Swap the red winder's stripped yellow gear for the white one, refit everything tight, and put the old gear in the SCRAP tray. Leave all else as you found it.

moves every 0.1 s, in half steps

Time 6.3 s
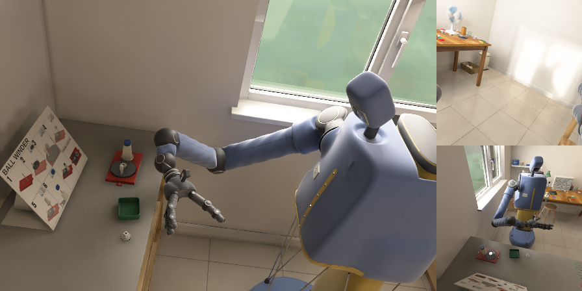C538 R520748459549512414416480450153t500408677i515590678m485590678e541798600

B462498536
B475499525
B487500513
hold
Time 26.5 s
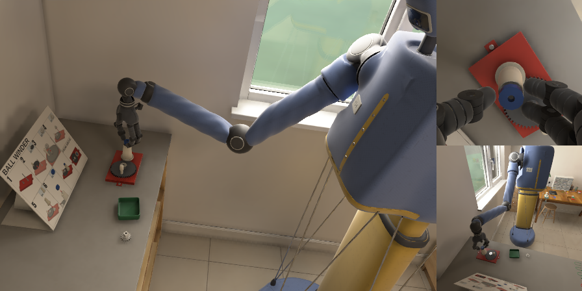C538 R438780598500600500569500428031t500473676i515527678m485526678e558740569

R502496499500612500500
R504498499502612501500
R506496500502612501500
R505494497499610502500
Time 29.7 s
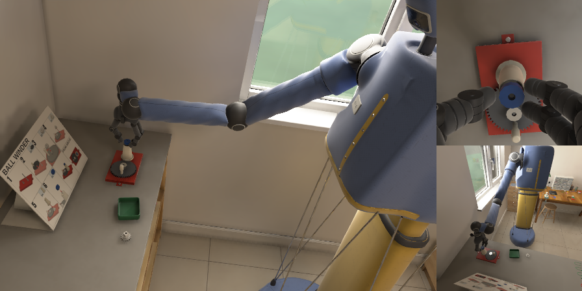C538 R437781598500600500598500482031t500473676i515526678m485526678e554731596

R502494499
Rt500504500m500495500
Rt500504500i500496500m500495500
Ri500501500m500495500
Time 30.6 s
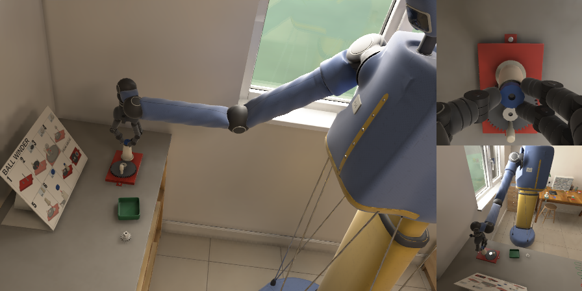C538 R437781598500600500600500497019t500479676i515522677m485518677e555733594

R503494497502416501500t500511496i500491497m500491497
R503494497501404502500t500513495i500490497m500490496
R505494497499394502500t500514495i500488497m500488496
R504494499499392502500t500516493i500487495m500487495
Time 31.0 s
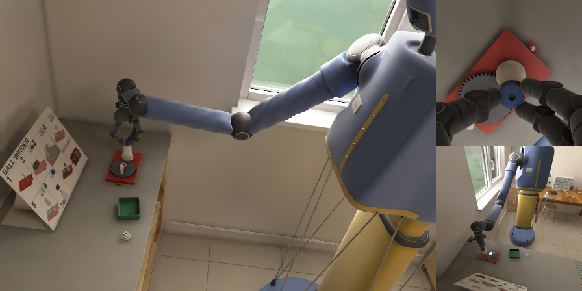C538 R438780597501600500574500568018t500480676i515521677m485518677e559738589

R502494499499392502500
R502494499499394502500i500488496
R504494499499394502500
R504494499499392502500
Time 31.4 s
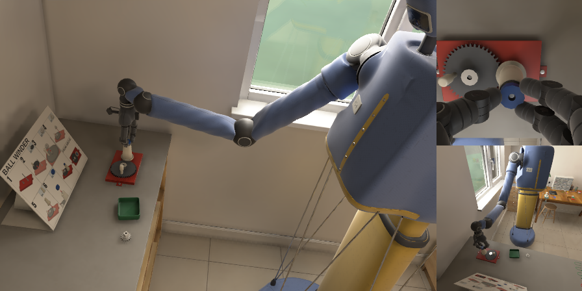C538 R438780597501600500499500600017t500480675i515521677m485518677e563742584

R502494499499392502500
R502494499499392502500
R502494499499396502500
R502496499499404502500
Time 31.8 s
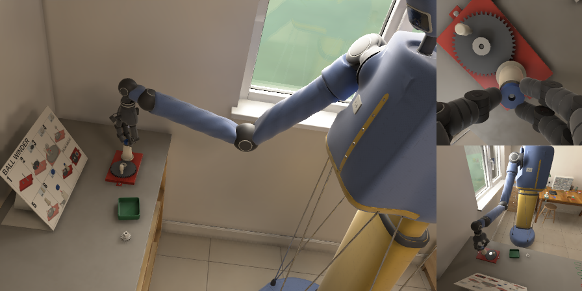C538 R439780598500600500426500568017t500480675i515521677m485518677e565745579

R502496499499412502500
R502496499500408500500
R502496499500398500500
R502496499500394500500
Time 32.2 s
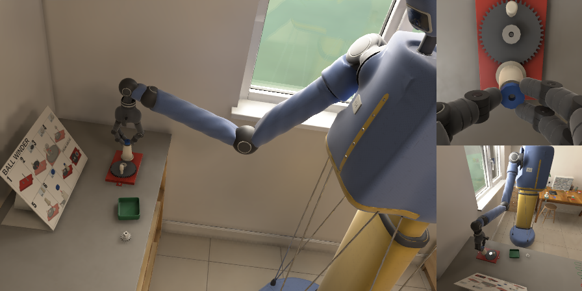C538 R439780598500600500400500499017t500480675i515521677m485518677e564745575

R502496499500394500500
R502496499500392500500
R502496499500392500500
R503496497500394500500
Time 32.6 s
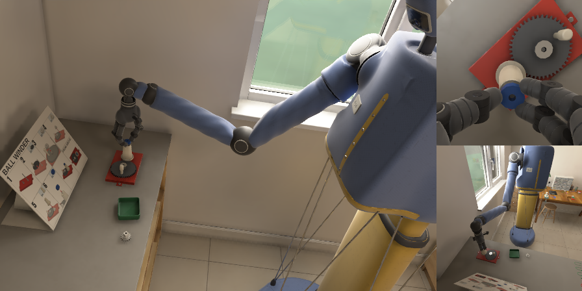C538 R438780599499600500434499425017t500480675i515521677m485518677e562743571

R503496497501392498500
R501496496501392498500
R503496497501394498500
R504496495500394500500
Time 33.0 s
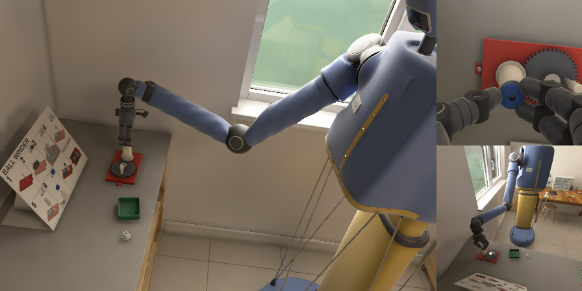C538 R437780599499600500511500401017t500480675i515520677m485518677e556739567

R503496497500392500500
R503496497501394498500
R504496495501400498500
R504496495501404498500e477476506
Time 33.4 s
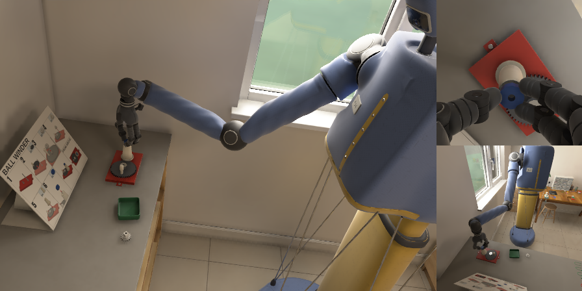C538 R437780598499600500579500439017t500480675i515520677m485517677e550733564

R503496497502406499500e488486511
R505496497500406500500e494494515
R505496497500406500500e497496516
R505496497502412501500e497496518
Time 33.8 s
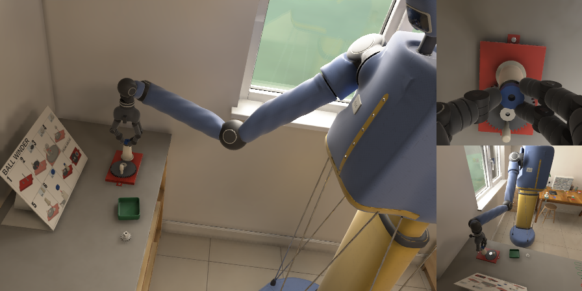C538 R437780598499600500600501507017t500480675i515520677m485517677e549732563

R505496497501444498500
R504496499501480498500
hold
hold
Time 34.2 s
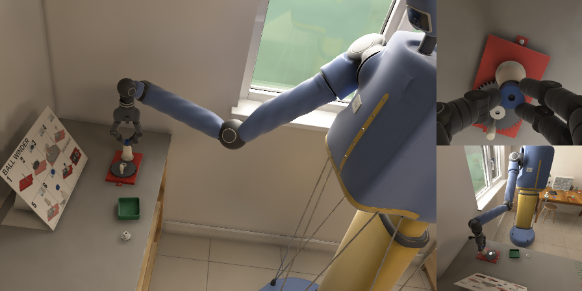C538 R437780597500600500597500524017t500480675i515520677m485517677e549731563

R504496499500504500500t500509497i500494499m500493498e504508520
Rt500501500i500499500m500499500e508510521
R504496499500506500500t500499500i500501500m500501500
R502498501500510500500t500498500i500503500m500503500
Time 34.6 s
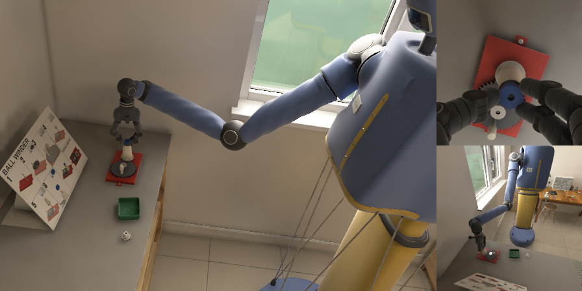C538 R437780598500600500598500521020t500477676i515521677m485519677e550732563

R502498499500518500500t500497500i500504500m500504500
R502496499500532500500
R502496501500566500500t500498499
R504494501502598501500
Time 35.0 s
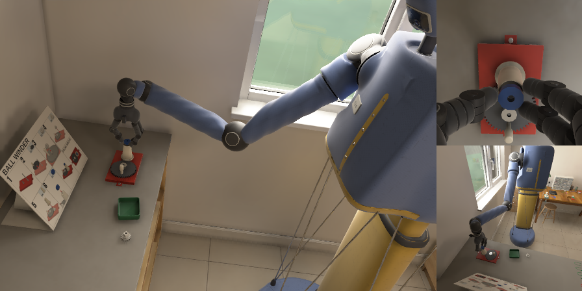C538 R437780598500600500598499483027t500475676i515525678m485522678e552734565

R504494501502610501500t500499500m500503500
R504496501500612500500
R502496501499612502500t500499501i500501500m500503500
R504498499502612501500t500499500
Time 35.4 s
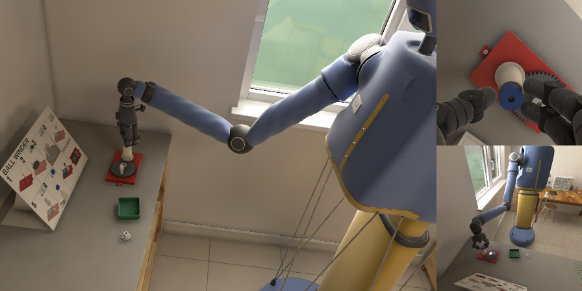C538 R437780598500600500550500413030t500474676i515525678m485525678e558740569

R504496499502612501500t500499500
R506496500500612500500i500501500m500501500
R505494497499612502500t500499501
R503496497502610501500
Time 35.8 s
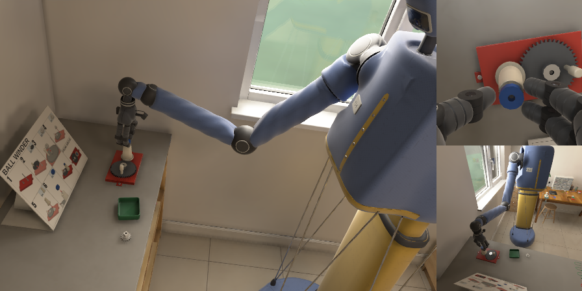C538 R438780598500600500465500406032t500472676i515526678m485526678e562744573

R505498497502596501500
R502496499500584500500
R503496497500584500500
R504496495500596500500
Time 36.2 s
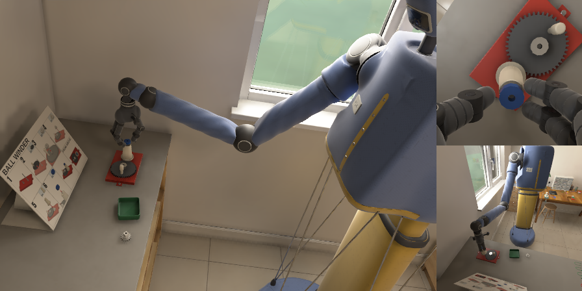C538 R438780598500600500413500451032t500472677i515526678m485526678e564745577

R504496495500606500500
R503496497502612501500
R501496496502612501500
R501496496500612500500
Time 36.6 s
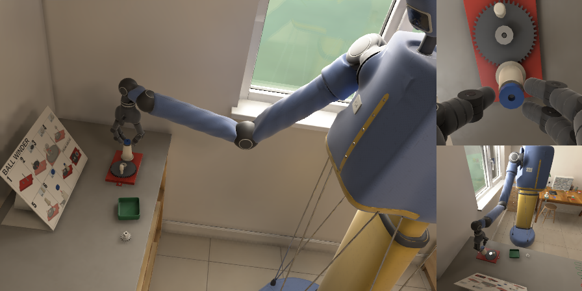C538 R439780598500600500406500535032t500472677i515526678m485526678e565744582

R500496494500610500500
R499496496500610500500
R501494496500612500500
R501494496500612500500
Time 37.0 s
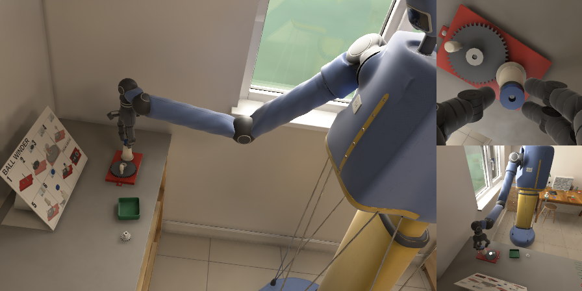C538 R438780597500600500466500594032t500472677i515526678m485526678e562741587

R499496498501612498500
R499496498501610498500e465464519
R499494498500608500500
R500496500500602500500
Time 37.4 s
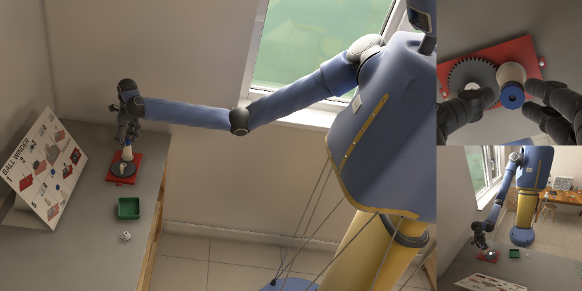C538 R438780597499600500549500587032t500472677i515526678m485526678e557735593

R501494498498596499500
R502494501499592498500e479480500
R501494502501592498500e486488492
R502496499500594500500e489492488
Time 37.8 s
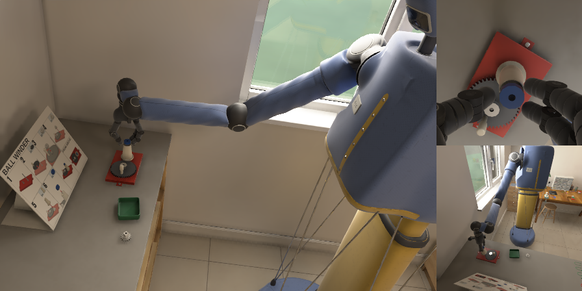C538 R437780598500600500595500533032t500472677i515526678m485526678e554732595

R502496499500594500500e491494487
R502496501501586498500e491498487
R502496499500552500500
R502496499500518500500
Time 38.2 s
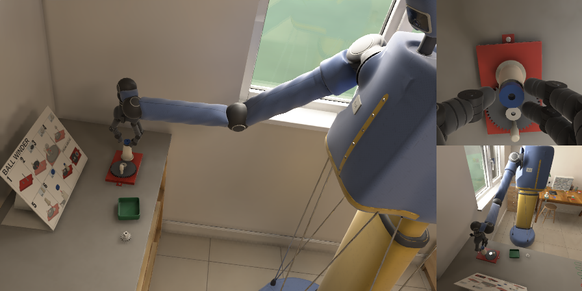C538 R437780598500600500598500482032t500472677i515526678m485526678e554732595

hold
hold
Rt500505500i500497501m500497501
R503494497i500496501m500496501
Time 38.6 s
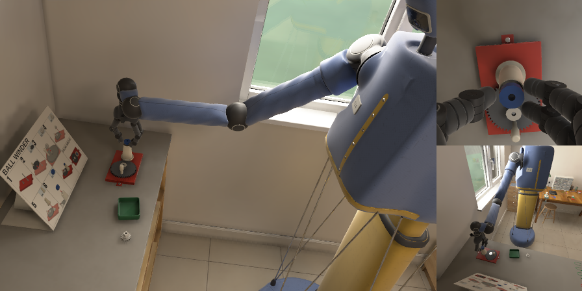C538 R437780598500600500598500482028t500475677i515525678m485525678e554731596

Rt500505500i500495500m500495500e499504481
Rt500505500i500494500m500494500
Rt500502500i500494500m500494500
Rt500500499i500499500m500494500
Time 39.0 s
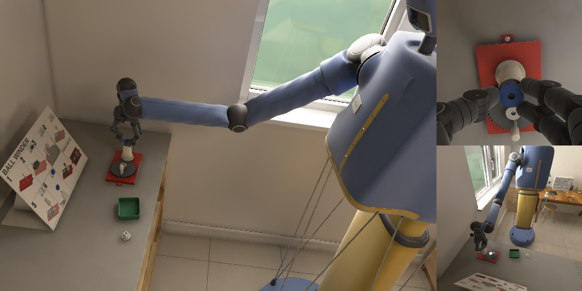C538 R437780598500600500598500482021t500477677i515521679m485519679e555732595

Rt500502499i500498499m500499499
Rt500510497i500492497m500495498
Rt500516495i500488496m500491496
Rt500516494i500487495m500490496
R502496499500494500500i500487496
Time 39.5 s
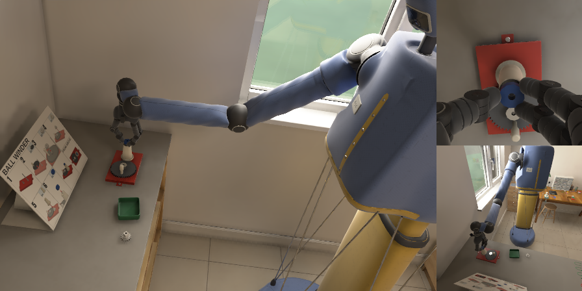C538 R437780598500600500598500482018t500479677i515520678m485517678e555732595

R502496499500462500500
R503494497501430502500t500514495
R503494497501412502500t500515494i500486495m500490496
R503496497499400502500t500517494i500485495m500489496
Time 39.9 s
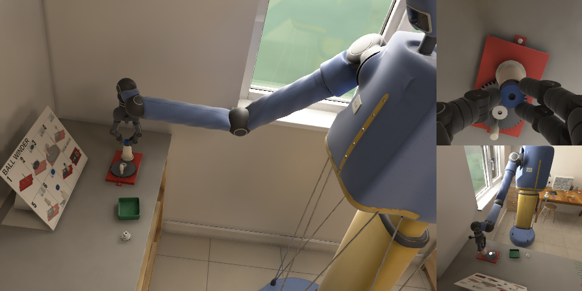C538 R437780597500600500596500528017t500479676i515520678m485517678e557736592

R503494497499394502500t500518493i500483494m500487496
R504494499499392502500t500519492m500486495
R504496499499392502500
R502496499499392502500
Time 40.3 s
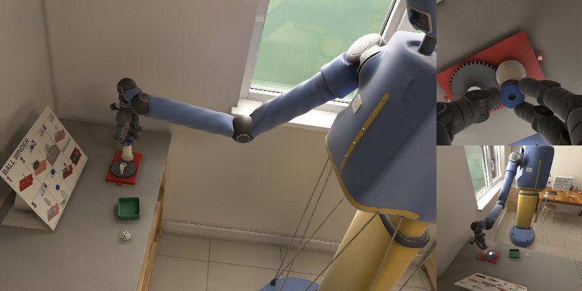C538 R438780597501600500544500590017t500480676i515520678m485517678e562741587

R502496499501392502500
R502496499499394502500
R502496499499394502500
R502496499499392502500
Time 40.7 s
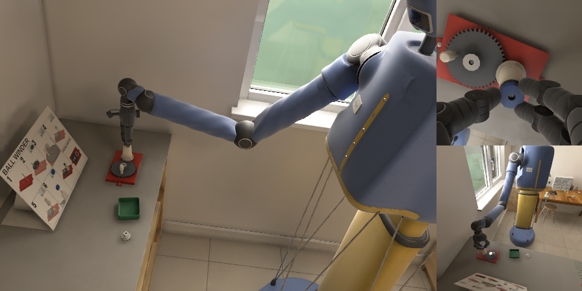C538 R438780597500600500463500593016t500480676i515520678m485517678e564744582

R502496499500396500500
R502496499500406500500
R502496499500412500500
R502496499500406500500
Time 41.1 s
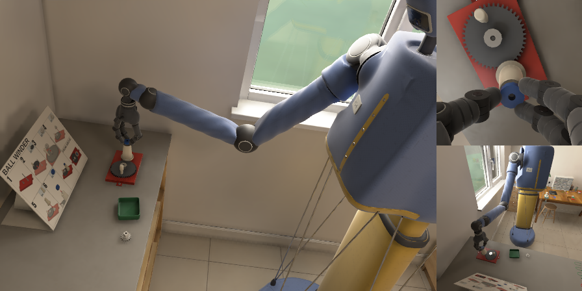C538 R439780598500600501409500542016t500480676i515520678m485517678e565745577

R502496499500398500500
R502496499498392499500
R502496499498392499500
R503496497500392500500
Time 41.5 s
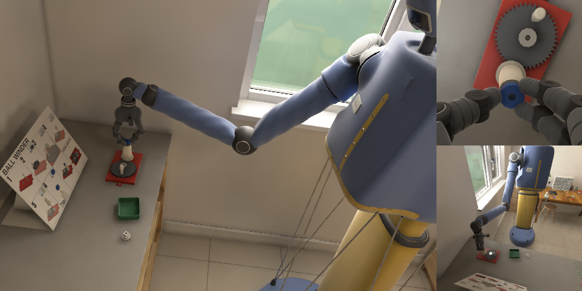C538 R438780598500600500407500462016t500480676i515520678m485517678e563744572

R503496497500392500500
R503496497501392498500
R503496497501394498500
R503496497500394500500
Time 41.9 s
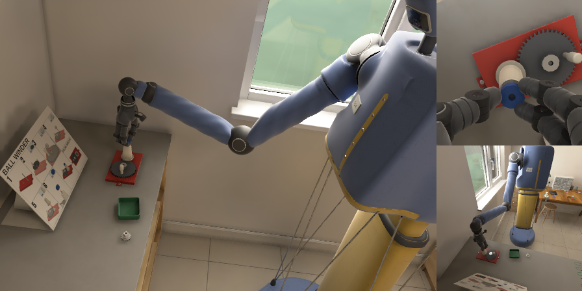C538 R438779599500600500466500406016t500480676i515520678m485517678e559741568

R503498497500392500500
R504498495501392498500
R504498495501392498500
R503498497501398498500e465464498
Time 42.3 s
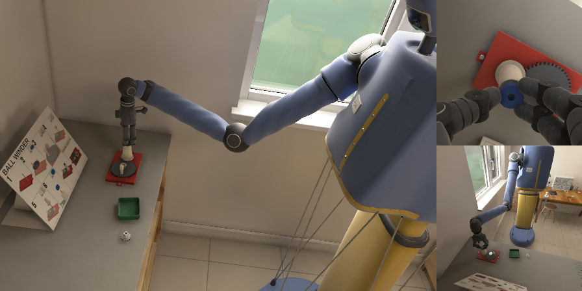C538 R437779598499600500547500412016t500479676i515519678m485517678e553735565

R505498497501404498500
R503498497501408498500e485482510
R503498497502408501500e495494515
R505496497502406501500e497496516
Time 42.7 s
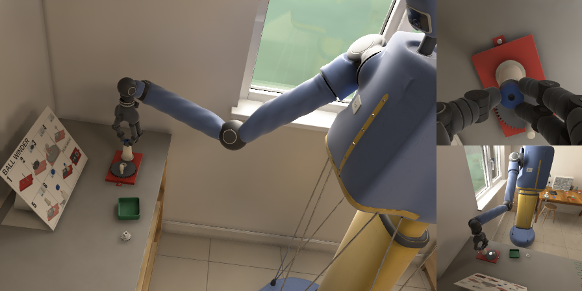C538 R437779598499600500594501466016t500479676i515519678m485517678e549732563

R505498497501406498500e499498516
R505498497501416498500e499498516
R504496499500452500500
R504498499500486500500
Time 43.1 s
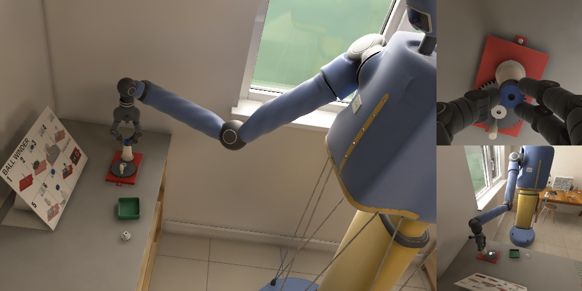C538 R437779597500600500597500523016t500479676i515519678m485517678e549731563

hold
hold
Rt500514495i500489496m500491497
R502498499500504500500t500504499i500497499m500497499e506506521
R502498499500506500500t500499500i500501500m500501500e508510523
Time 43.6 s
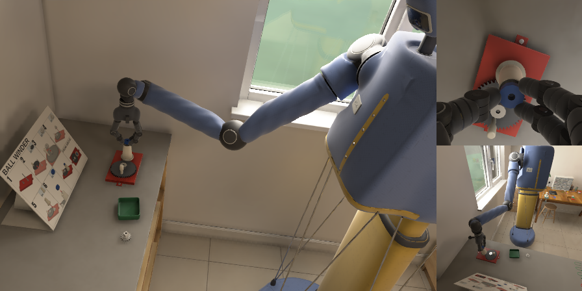C538 R437779597500600500597500523017t500479677i515520678m485517678e550732563

R504498501502508501500t500498500i500502500m500502500e506506521
R502498501502516501500t500497500i500503500m500503500e506506521
R502496499500532500500t500496500i500505500m500505500
R502494501500566500500t500495500i500505500m500508500
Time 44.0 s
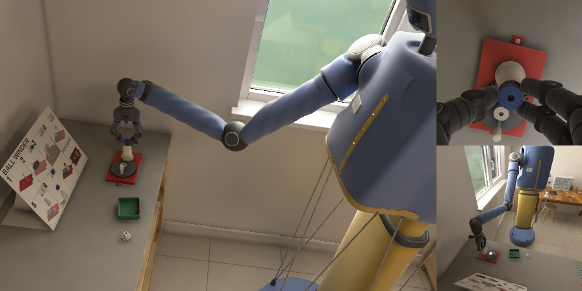C538 R437780598500600500600500509025t500475677i515523678m485521678e552734564

R502494501500598500500t500497500
R504496501499612502500m500504500
R504496501501612502500m500501500
R504496501502612501500
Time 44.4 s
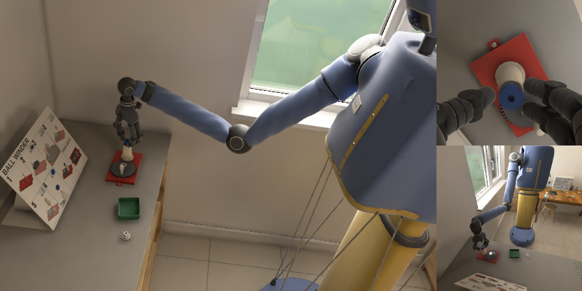C538 R437779598500600500575500434032t500472677i515526678m485527678e557740568

R504496499500612500500
R504498499500612500500
R504496499500610500500
R505494497501612502500
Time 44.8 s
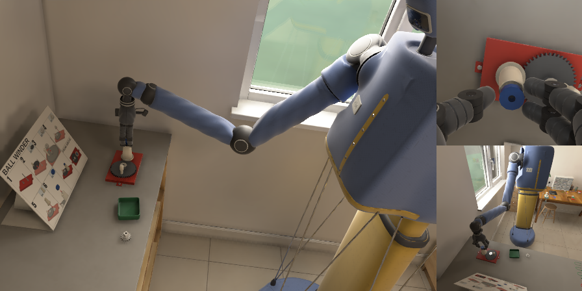C538 R438779599501600500498500400032t500472677i515526678m485527678e562743572

R505496497502610501500
R505498497500598500500
R503496497500586500500
R503496497500584500500
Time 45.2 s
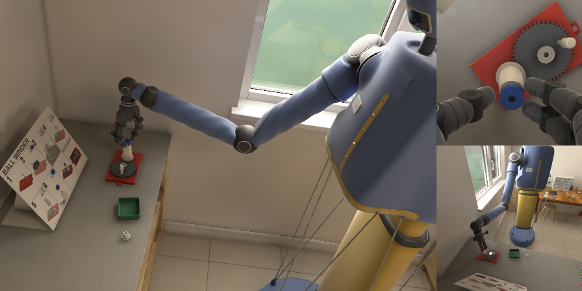C538 R438780598500600500429500430032t500472677i515526678m485527678e564745577

R503496497500596500500
R503496497500606500500
R504496495502610501500
R502496494502610501500
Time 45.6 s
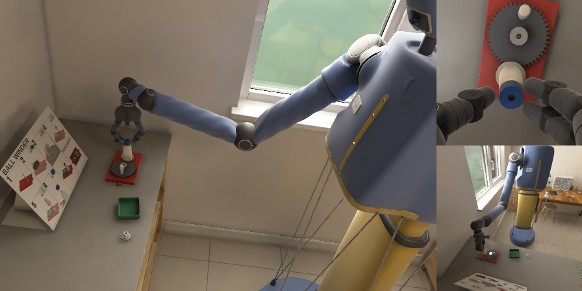C538 R439779598500600500400500503032t500472677i515526678m485527678e565745582

R501496496500610500500
R501496496498612499500
R499496496500612500500
R499494496501612498500
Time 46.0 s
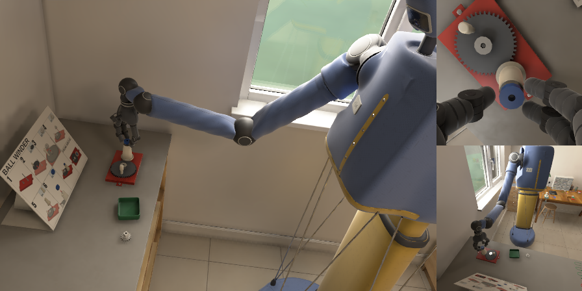C538 R438780597500600500437500578032t500472677i515526678m485527678e563742587

R499494496501612498500
R501496498500612500500
R499496498500612500500
R500496500500608500500
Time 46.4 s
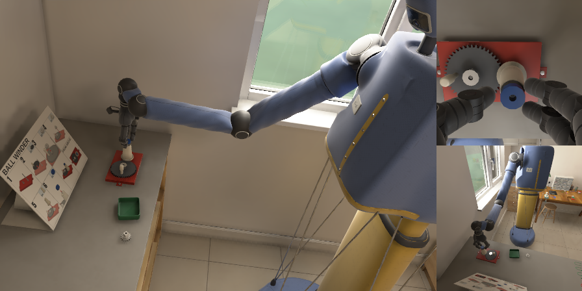C538 R438780597500600500520500598032t500472677i515526678m485527678e558737592

R501494498501602498500
R501494498501596498500
R500494500500592500500e480480496
R500496500500592500500e489490486
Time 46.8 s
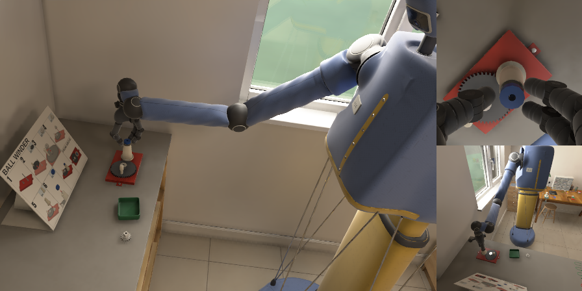C538 R437780598500600500582500557032t500472677i515526678m485527678e555732595

R502496499498592499500e489494486
R502496501500592500500e491496489
R502496501501586498500e493496488
R502496499500552500500
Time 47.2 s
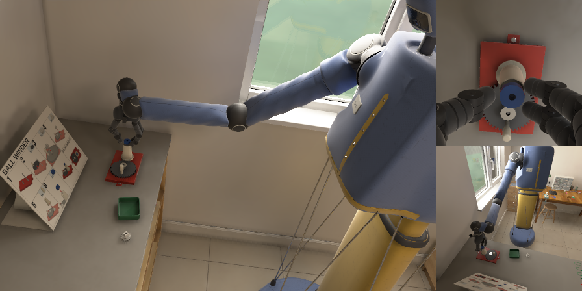C538 R437780598500600500600500490032t500472677i515526678m485527678e554732595

R502494499500518500500
hold
hold
Rt500505500i500495500m500496500
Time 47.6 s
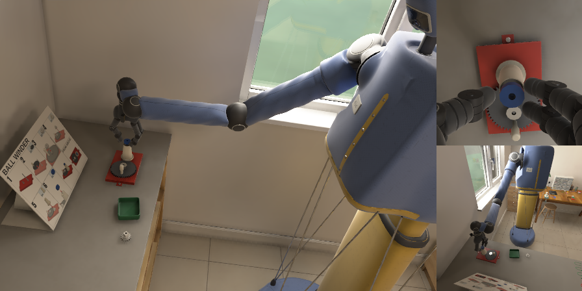C538 R437779598500600500598500482032t500472677i515526678m485527678e554731596

Rt500506499i500494499m500495500
Rt500506499i500494499e499504483
Rt500505500i500499500m500495500
R502496499t500499500m500495500
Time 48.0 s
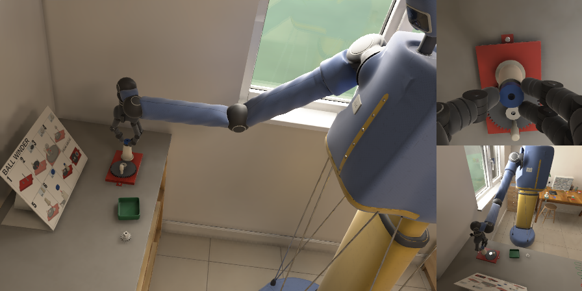C538 R437780598500600500598500482022t500478677i515523678m485522678e555732595

R502496499t500499500m500495500
Rt500502500i500498500m500499500
Rt500510497i500493498m500496498
Rt500517494i500488496m500491496
Rt500515494
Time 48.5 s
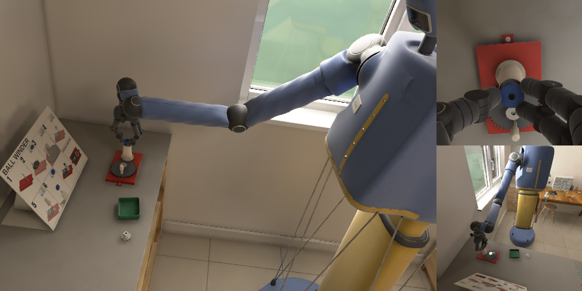C538 R437780598500600500598500482018t500480676i515522678m485519678e555732595

R502496499500494500500i500488496m500490497
R502494499500464500500t500514495
R503494497499430502500
R503494497501410502500t500516494i500486495m500489496
